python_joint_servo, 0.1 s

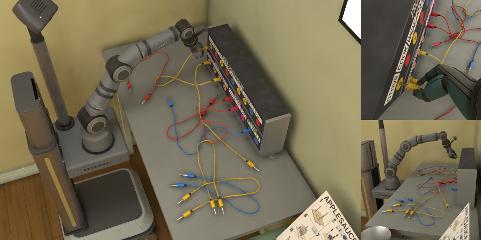R joints -13 28 -4 54 7 74 127, 612 134 166, 55 64 -54, -10 -59 -80, 1, tips 12 30 104, 14 51 106, 6 37 53. Torso joints 390. Base. Camera 3 -1335 1580, 20 61 -77, 94 -34 -2
arm.servo_j([-0.221, 0.497, -0.070, 0.943, 0.129, 1.295, 2.223])
arm.gripper.move(0.001)
arm.move_thumb(0.012, 0.030, 0.104)
arm.move_index(0.014, 0.051, 0.106)
arm.move_middle(0.006, 0.037, 0.053)
torso.move(0.390)
base.move(0.000, 0.000, 0.000)

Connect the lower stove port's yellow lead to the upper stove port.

arm.servo_j([-0.221, 0.501, -0.070, 0.937, 0.129, 1.297, 2.223])
arm.move_thumb(0.014, 0.045, 0.098)
arm.move_index(0.016, 0.034, 0.099)
arm.move_middle(0.006, 0.037, 0.054)
